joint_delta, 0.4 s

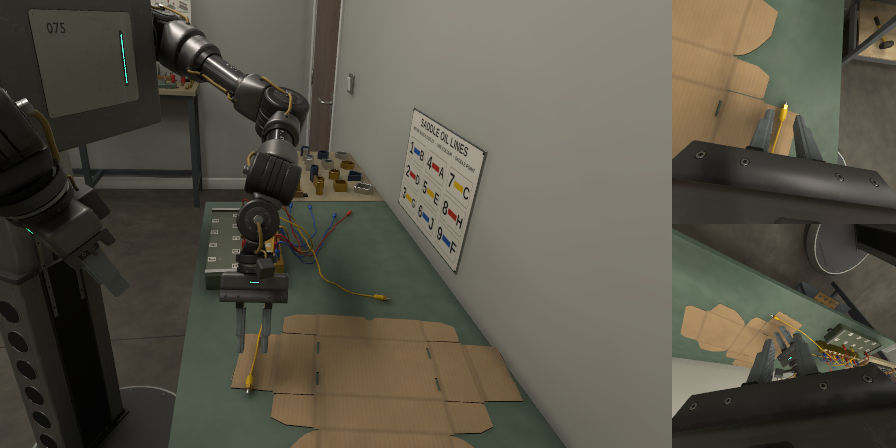R joints 120 66 -122 126 -56 12 81, 439 -322 1185, 14 38 -91, -94 34 0, 27. L joints 71 -5 -97 69 -46 -16 87, 539 -153 978, 19 -46 -87, -92 -39 0, 28. Torso joints 923. Base. Camera 808 -659 1496, -24 86 -44, 95 31 9

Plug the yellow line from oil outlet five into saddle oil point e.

R500499500500500500501500 L483514496506544501469500 B500500500
